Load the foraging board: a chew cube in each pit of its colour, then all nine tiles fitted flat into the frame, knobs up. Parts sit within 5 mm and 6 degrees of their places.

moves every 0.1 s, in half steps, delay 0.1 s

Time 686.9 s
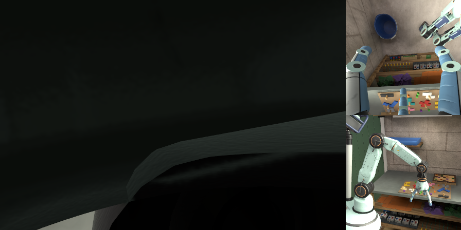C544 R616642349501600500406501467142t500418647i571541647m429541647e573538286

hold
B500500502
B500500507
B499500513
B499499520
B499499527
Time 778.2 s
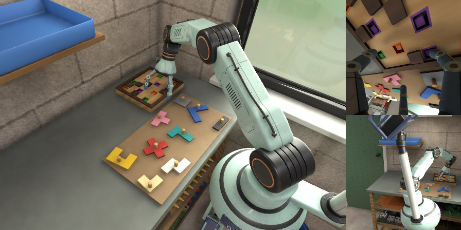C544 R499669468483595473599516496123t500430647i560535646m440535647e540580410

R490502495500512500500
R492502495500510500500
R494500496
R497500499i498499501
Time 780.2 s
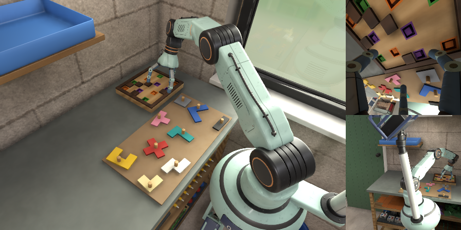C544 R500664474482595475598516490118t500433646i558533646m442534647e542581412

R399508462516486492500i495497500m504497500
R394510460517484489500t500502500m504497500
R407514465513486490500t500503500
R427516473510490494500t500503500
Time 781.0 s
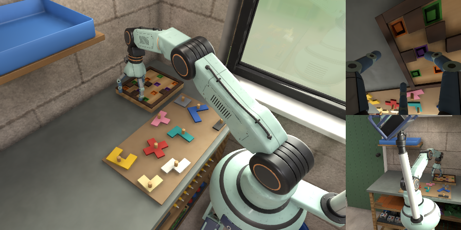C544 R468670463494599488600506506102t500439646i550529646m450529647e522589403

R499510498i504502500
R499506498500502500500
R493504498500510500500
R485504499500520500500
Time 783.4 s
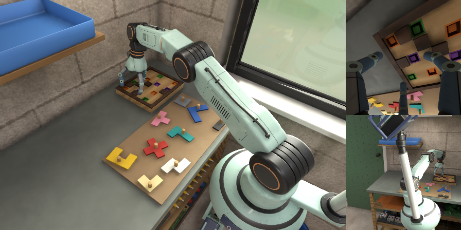C544 R468667471491599491600509502098t500443646i549528647m451528647e524595407

R485498506510454509500t500500501i501501500
R484498508513448510500t500499500
R484496508512446508500t500501500m499501500
R484500508514446508500
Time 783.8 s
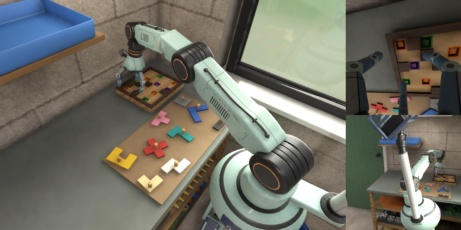C544 R465666473488599495594513533098t500442647i549528647m451528647e524595407

R486500508514448508500
R487498505514446508500
R487498505516446507500
R488498507516446507500
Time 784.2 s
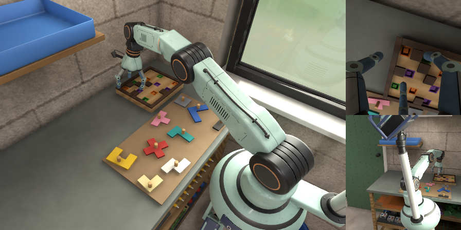C544 R462666475484599499572512569098t500443647i550529647m451528647e523595406

R488496507517448504500
R488498507517448504500
R488498507517446504500
R488498507518446502500
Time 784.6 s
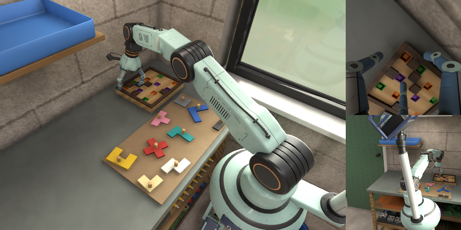C544 R459665476480598504538504592098t500443647i550529647m451528647e523593405

R488498507518448502500
R487498505518448502500
R488498507520446501500
R486498508520448501500
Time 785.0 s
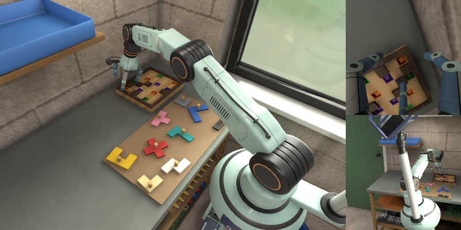C544 R456665478477597508499491600098t500443647i550529647m451528647e522592404

R485498506520448501500
R485498506521448498500
R485498506521450498500
R486500508521450498500
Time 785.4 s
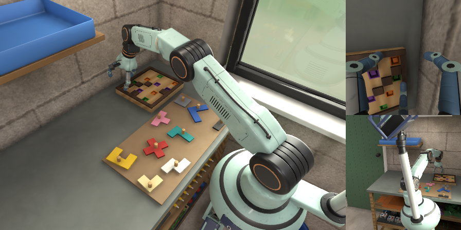C544 R453664479473595513460477589098t500443647i550529647m451528647e522591403

R486500508521452498500
R486500508518458497500
R488500507516466498500
R490502506514470497500
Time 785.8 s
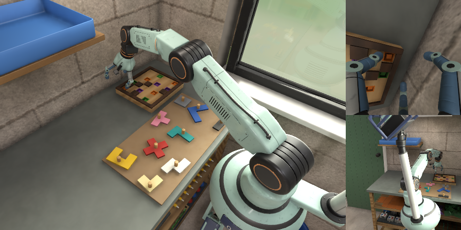C544 R450664481470594517432466565098t500443647i550529647m451528647e521592403

R487506505512474498500
R488514507508484499500
R490522506504492500500
R493522505502496499500
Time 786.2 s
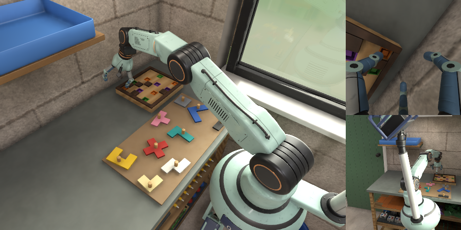C544 R447666482468593520421462548098t500443647i550529647m451528647e520594403

R496516501
R498510501
R498506501
R497504503500506500500
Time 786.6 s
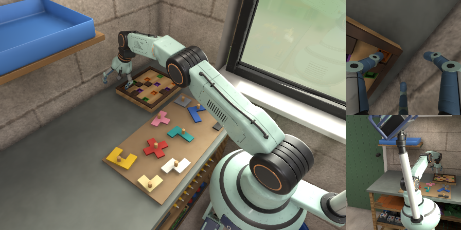C544 R446669483468593520420462546098t500444647i550529647m451528647e520597404

R495502508501512502500
R493502509501512502500t500499500
R495504508500510500500t500499500
R496504506
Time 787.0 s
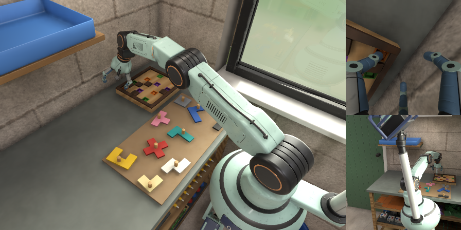C544 R445669484469593522423462551099t500442646i550529647m451528647e519599404

hold
R502502499t500502501
R503500497t500503501
R502490499
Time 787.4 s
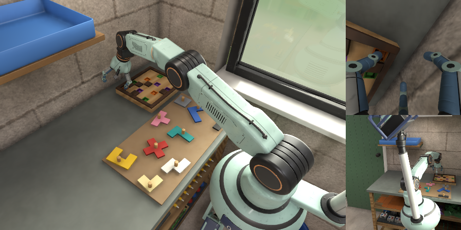C544 R445669485470593522424463553099t500442646i550529647m451528647e519600405

R504482499t500501500
R522484485
R540492471
R532494477t500499500
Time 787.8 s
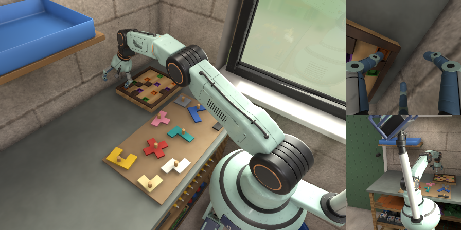C544 R447667483470593522424462553098t500444647i550529647m451528647e520593403

R512498493
hold
hold
hold
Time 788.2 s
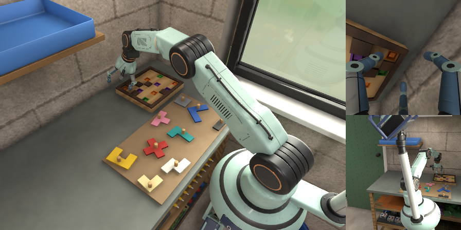C544 R451666480469592523424462553098t500443647i550529647m451528647e521586400

hold
R500498500
hold
hold
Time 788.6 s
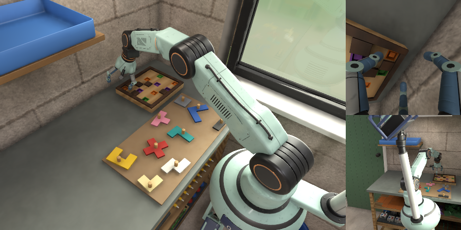C544 R451666480469593523424462553098t500443647i550529647m451528647e521586400

hold
R501488497t500511500i490494500m510494500
R508476493500502500500
R524476478499506503500t500510500i490494500m510494500
R540484461495512504500t500510500i490494500m510494500
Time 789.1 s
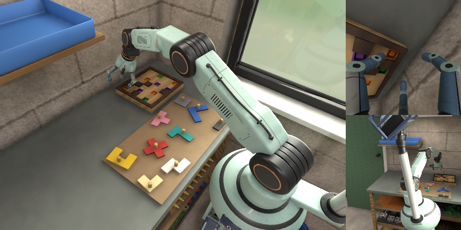C544 R452663480470593523425462554083t500451647i543525647m457525647e522584399

R560490440488524507500t500511500i490494500m510494500
R576496425485536510500t500512500i489494500m511494500
R587500415482544514500t500513500i489494500m511494500
R592504411477548513500t500514500i489494500m511494500
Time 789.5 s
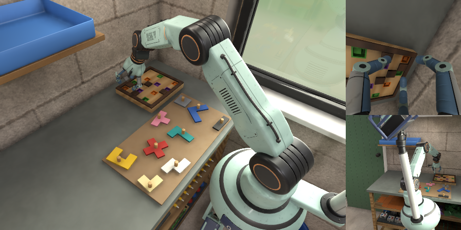C544 R464661468468592522438462568058t500463647i532519647m468518647e528566389

R592508411475550514500t500504499i498498499m502499499
R590512411475550514500t500506498i493496498m507496498
R584514418478544511500t500503500i495497500m504497500
R580514424481538507500t500505499i496498499m504498499
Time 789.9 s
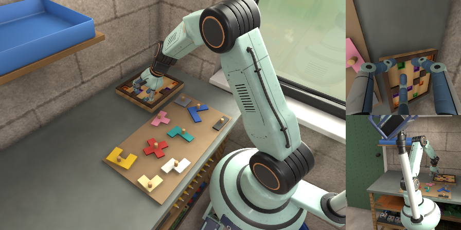C544 R483663448464591520471469591039t500473646i524514646m476514646e538551377

R565516436485526506500t500504499i496498499m504498499
R549518451491516504500t500501500i499500500m501500500
R530520471t500502500i497498500m502499500
R516520485t500502499i496498499m503498499
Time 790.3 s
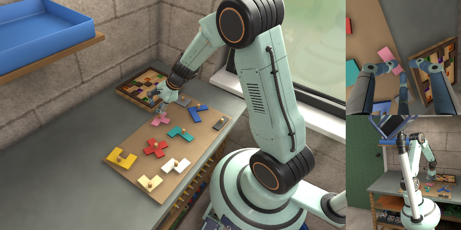C544 R497666434463591518493478597028t500479646i519511645m481511645e544545369

R506514493497500499500t500499501i501500501m498501501
R501508497t500498501i502501501m499501501
hold
hold
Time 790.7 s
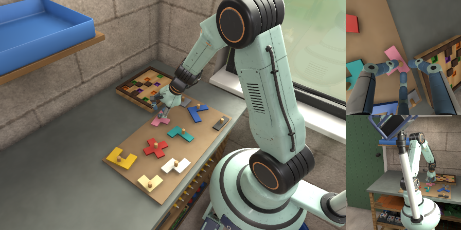C544 R499669432463591517494479598027t500478646i518511646m481511646e544545370

hold
R498512501t500502499i498499499m502499499
R498524501t500507497i491495496m508495496
R499530503499500503500t500502499i497498499m502498499
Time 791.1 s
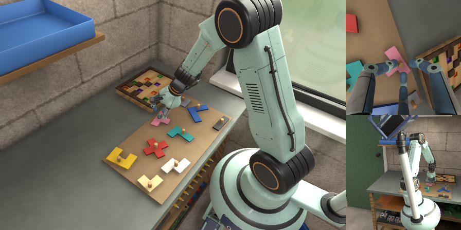C544 R499671432463591517494479598027t500479646i518511646m481511646e543545371

R500530500t500505498i493496497m507496497
R500518500t500501502i500500502m500500502
Rm500500502
R500500500t500501502i500500503m499500503
